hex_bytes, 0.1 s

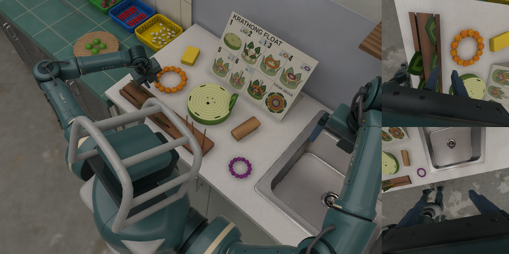R 327 653 321, 0 100 0, 75 0 -66, 110. L -163 1054 839, 12 97 21, 82 -21 53, 30. Base. Camera 2109, 0 86 51, 100 0 0

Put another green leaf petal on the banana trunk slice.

80080080080080080000090474B7FE7957CA737BA1800800800
